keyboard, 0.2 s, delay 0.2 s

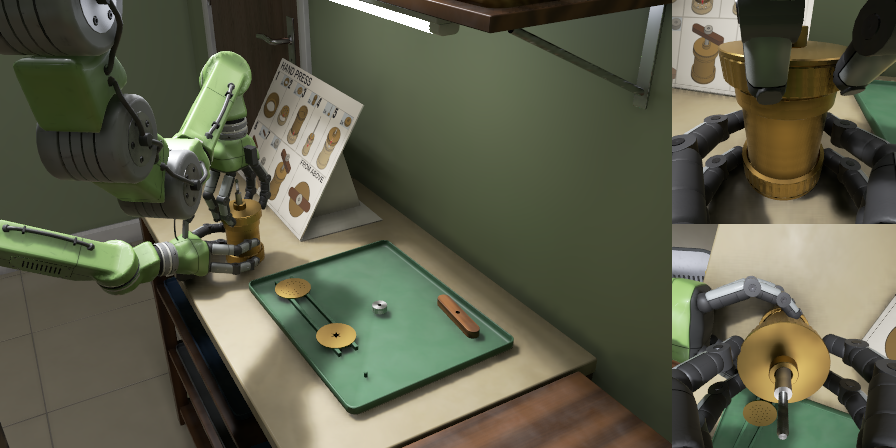R -202 575 1147, 0 100 0, 59 0 81, 66, tips 19 -41 147, 18 41 146, -18 41 146, -18 -41 146. L -206 650 1143, 76 20 62, 63 -1 -77, 58, tips 18 37 147, 18 -37 147, -18 -43 146, -18 42 146. Base. Camera 683, -2 47 88, 100 3 0

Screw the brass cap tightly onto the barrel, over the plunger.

R> q2 z6 thumb 0 -2 0 index 0 2 0 middle 0 2 0 ring 0 -2 0 L> x15
